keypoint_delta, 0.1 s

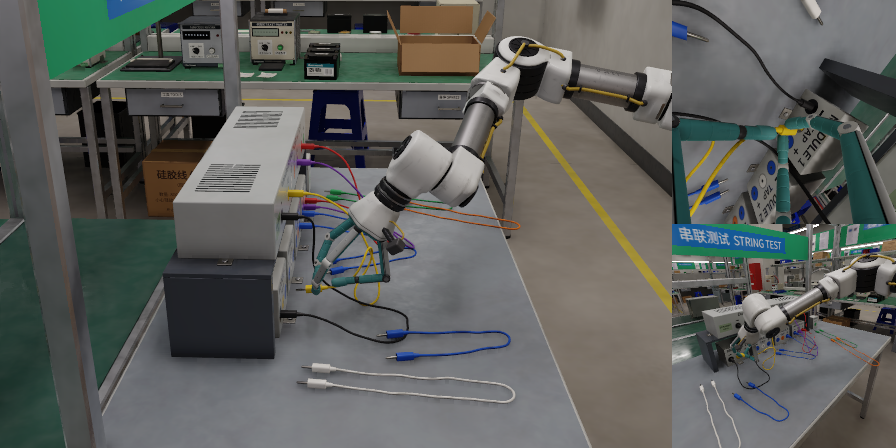R -32 613 1135, -57 82 3, -82 -57 4, 12, tips 0 -16 168, 10 2 196, -10 4 196. Base. Camera 1460, 0 40 92, 100 0 0

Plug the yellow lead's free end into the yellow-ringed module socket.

R500529502490494500510508499t500500500i489499497m511497496 B500500500
